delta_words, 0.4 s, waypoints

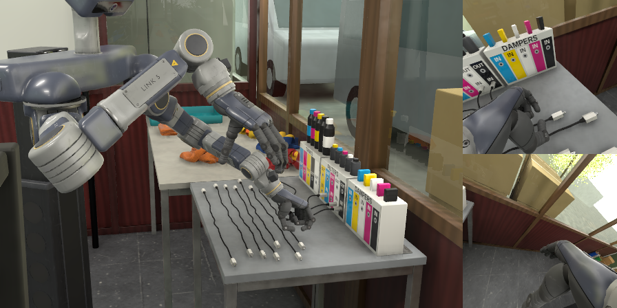R 39 297 984, 0 100 0, 95 0 -32, 96, tips 15 -12 123, 21 106 124, 4 106 125, -13 107 122, -28 104 102. L 198 660 1455, 8 93 -36, -98 0 -21, 7, tips 18 -31 106, 18 -63 108, 7 -44 74, -10 -40 66, -21 -39 59. Base. Camera 692, 0 28 96, 100 0 0

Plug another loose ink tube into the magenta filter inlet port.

R right 0 tipaway 0 L right 3 down 25 near 19 tipaway 0 close 1t500498500i500502500m500500500l499500500 B500500500
